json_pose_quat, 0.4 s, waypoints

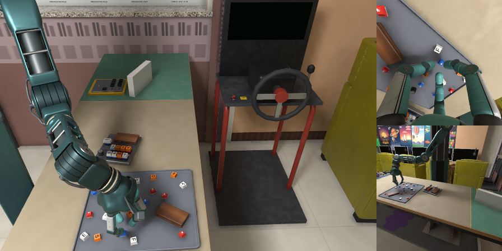R 87 -494 854, 0 0 -100, -91 42 0, 22, tips 0 -20 152, 17 10 152, -17 10 152. Base. Camera -61 -949 1495, 50 64 -58, 79 -62 1
{"arm": {"position": [0.087, -0.494, 0.854], "rotation": [0.001, 0.538, -0.843, 0.000], "gripper": 0.022, "thumb": [0.000, -0.020, 0.152], "index": [0.017, 0.010, 0.152], "middle": [-0.017, 0.010, 0.152]}, "base": [0.000, 0.000, 0.000]}

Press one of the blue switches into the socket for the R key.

{"arm": {"position": [0.087, -0.494, 0.852], "gripper": 0.023, "thumb": [0.000, -0.019, 0.153]}}
